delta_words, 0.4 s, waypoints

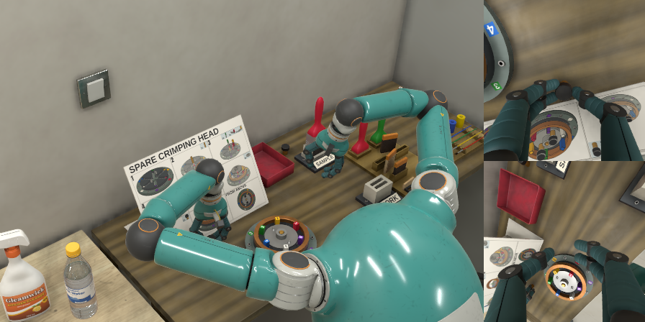R 239 1207 1484, -23 95 21, 90 29 -33, 30, tips 0 -24 145, 12 23 147, -12 23 146. L -61 1332 1322, 0 100 0, -94 0 -33, 18, tips 0 19 145, 12 -16 146, -12 -17 147. Base. Camera 2172, 1 63 78, 100 -2 0

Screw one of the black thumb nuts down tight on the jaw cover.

R right 0 tipaway 0 open 1t500499500i500500500m500500500 L right 34 up 38 near 1 tipaway 2 cw 5 close 15t500487496i500508497m500510497 B500500500
